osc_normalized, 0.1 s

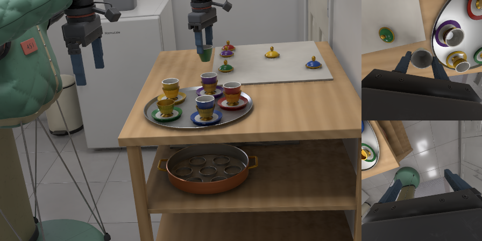R 513 -432 243, 0 0 -100, 0 -100 0, 110. L 688 119 133, 0 0 -100, -34 -94 0, 53. Base. Camera 972 -1500 594, -21 89 -40, 98 19 -9

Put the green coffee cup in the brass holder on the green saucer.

[0.000, 0.000, 0.000, 0.000, 0.000, 0.000, -1.00, -0.040, -0.145, 0.006, 0.000, 0.000, 0.000, 0.22, 0.000, 0.000, 0.000]
